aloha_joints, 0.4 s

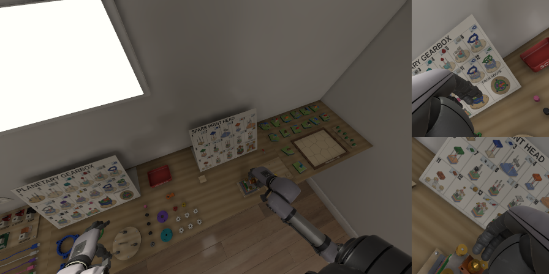R joints -37 25 124 6 -50 24, 294 -358 130, 0 0 -100, 100 -8 0, 27, tips 15 26 124, 22 68 125, 5 68 126, -11 40 66, -27 37 59. L joints -19 19 133 11 -76 13, 369 319 220, 0 0 -100, -100 0 0, 96, tips 15 12 123, 26 -105 124, 5 -106 125, -16 -106 122, -40 -102 103. Torso joints 711. Base. Head -28 58. Camera 221 -33 910, 47 -25 -85, -47 -88 0
[-0.332, 0.334, 2.327, 0.190, -1.328, 0.234, 1.00, 0.015, 0.012, 0.123, 0.026, -0.105, 0.124, 0.005, -0.106, 0.125, -0.016, -0.106, 0.122, -0.040, -0.102, 0.103, -0.653, 0.440, 2.169, 0.099, -0.870, 0.427, 0.28, 0.015, 0.026, 0.124, 0.022, 0.068, 0.125, 0.005, 0.068, 0.126, -0.011, 0.040, 0.066, -0.027, 0.037, 0.059, 0.711, 0.000, 0.000, 0.000, -0.488, 1.013]

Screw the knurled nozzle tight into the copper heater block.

[-0.331, 0.331, 2.327, 0.189, -1.328, 0.232, 1.00, 0.015, 0.012, 0.123, 0.026, -0.105, 0.124, 0.005, -0.106, 0.125, -0.016, -0.106, 0.122, -0.040, -0.102, 0.103, -0.603, 0.275, 2.140, -0.125, -0.970, 0.607, 0.32, 0.015, 0.024, 0.124, 0.022, 0.070, 0.125, 0.005, 0.070, 0.126, -0.011, 0.040, 0.065, -0.027, 0.037, 0.060, 0.711, 0.000, 0.000, 0.000, -0.487, 1.013]
